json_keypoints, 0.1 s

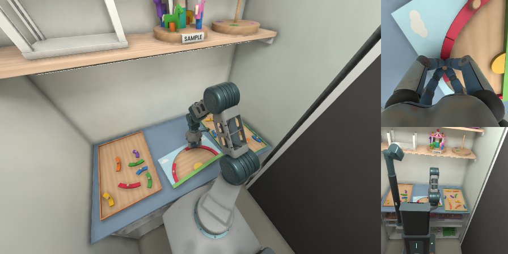R 474 -124 40, -1 -1 -100, -51 86 0, 7, tips 0 -13 157, 13 0 157, 0 13 157, -13 0 157. Base. Camera 12 128 784, 62 -30 -73, -44 -90 0
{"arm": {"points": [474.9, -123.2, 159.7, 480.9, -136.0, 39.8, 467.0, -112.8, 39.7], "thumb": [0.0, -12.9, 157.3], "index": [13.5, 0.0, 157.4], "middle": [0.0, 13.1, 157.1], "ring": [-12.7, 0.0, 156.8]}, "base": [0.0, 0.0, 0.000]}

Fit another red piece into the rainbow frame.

{"arm": {"points": [475.6, -124.0, 157.6, 480.0, -133.8, 37.6, 469.8, -116.6, 37.5], "thumb": [0.0, -3.9, 153.0], "index": [-2.0, 0.0, 148.5], "middle": [0.0, -0.9, 149.2], "ring": [0.4, 0.0, 149.3]}}
